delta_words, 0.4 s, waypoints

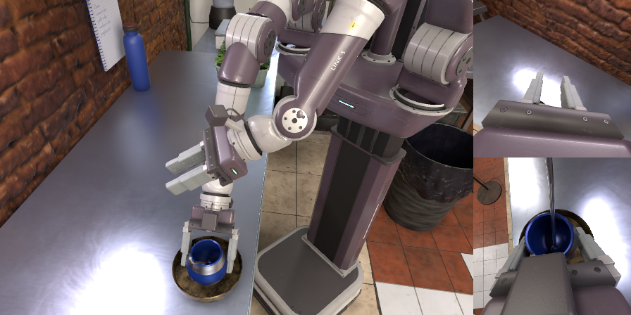R -56 627 399, -11 74 -67, -99 0 16, 91. L -99 373 405, -86 50 -8, -16 -12 98, 36. Camera 667, 1 63 78, 100 -1 0

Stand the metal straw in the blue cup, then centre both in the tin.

R right 1 up 5 away 4 tipaway 0 open 3 L right 0
